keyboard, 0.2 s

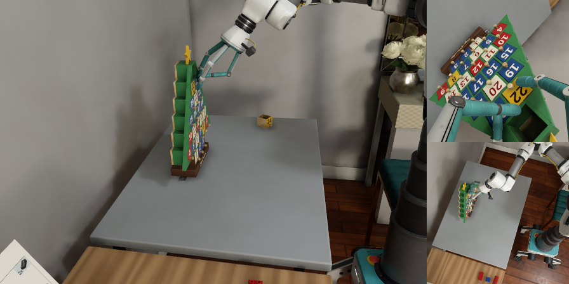R -44 368 1082, -59 81 -4, -81 -59 -6, 57, tips 0 30 179, 33 19 200, -32 18 200. Camera 653, -2 47 88, 100 5 0

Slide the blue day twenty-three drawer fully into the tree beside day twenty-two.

> d3 f1 w1 z2 middle -1 1 0
